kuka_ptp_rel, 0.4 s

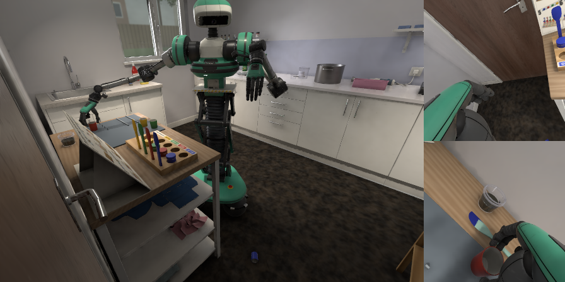R joints 3 61 11 50 75 -47 -26, 385 -729 908, 0 -1 -100, 93 -36 0, 52, tips 15 13 124, 24 80 125, 6 81 125, -10 40 66, -21 39 60. L joints 19 40 0 132 39 -104 27, 420 267 1128, 0 0 -100, -100 0 0, 96, tips 15 12 123, 21 -106 124, 4 -106 125, -13 -107 122, -28 -104 102. Torso joints 377. Base. Camera 1315 304 1347, -86 -22 -46, -23 97 -3

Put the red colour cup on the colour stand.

R: PTP_REL {A1 -0.22, A2 -0.10, A3 0.13, A4 0.02, A5 0.06, A6 0.12, A7 -0.10}
R: GRIP(26.3)
R: SET_thumb({thumb_x 0.9, thumb_y 3.7, thumb_z -0.7})
R: SET_index({index_x -0.7, index_y -2.0, index_z -0.6})
R: SET_middle({middle_x 0.0, middle_y -1.9, middle_z -0.6})
R: SET_ring({ring_x 0.1, ring_y -0.2, ring_z -0.9})
R: SET_little({little_x 0.5, little_y 0.1, little_z -0.9})
